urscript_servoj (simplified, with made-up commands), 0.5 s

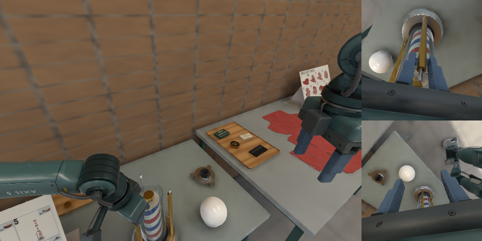R joints -2 140 5 125 -45 66 123, 330 -310 431, -1 0 -100, -100 9 1, 64. L joints 85 36 -99 122 -110 74 51, 381 73 235, 17 -14 -98, 62 79 0, 22. Torso joints 455. Base. Head -8 32. Camera 118 -12 685, 84 -12 -53, -14 -99 0
right: servoj([-0.0263, 2.4426, 0.0909, 2.1741, -0.7798, 1.1562, 2.1427])
right: rq_move(106)
left: servoj([1.4808, 0.6346, -1.7295, 2.1362, -1.9188, 1.2858, 0.8935])
left: rq_move(205)
set_torso([0.455])
set_base([0.000, 0.000, 0.0000])
set_head([-0.1363, 0.5586])

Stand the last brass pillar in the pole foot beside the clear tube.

left: servoj([1.5899, 0.6485, -1.6190, 2.1573, -1.7377, 1.3843, 0.8650])
set_base([0.000, 0.000, -0.0001])
